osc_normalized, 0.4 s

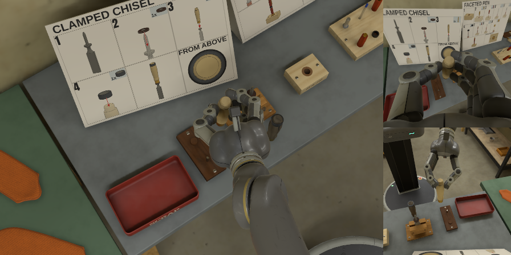R 628 92 1074, 74 -41 -53, -49 -87 0, 24, tips 0 -22 174, 30 16 176, 0 26 178, -30 18 177. Camera 333 425 2106, 28 -23 -93, -66 -76 -1

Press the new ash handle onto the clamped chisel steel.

[0.111, -0.528, 0.060, 0.024, 0.031, -0.177, 0.87, 0.000, 0.000, 0.000, 0.000, 0.000, 0.000, 0.000, 0.000, 0.000, 0.000, 0.000, 0.000]
